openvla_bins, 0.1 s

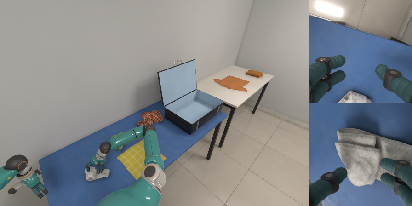R -425 467 1022, -49 79 37, 83 29 48, 45, tips 0 -27 145, 12 35 147, -12 36 147. L -599 458 780, 1 83 56, -81 -32 49, 40, tips 0 29 146, 12 -28 146, -12 -28 146. Base. Camera 1011, -1 -83 -56

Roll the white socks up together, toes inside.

123 121 122 134 139 112 82 128 127 128 128 128 128 128 129 128 128 128 128 128 128 128 82 128 128 128 128 128 128 128 128 128 128 128 128
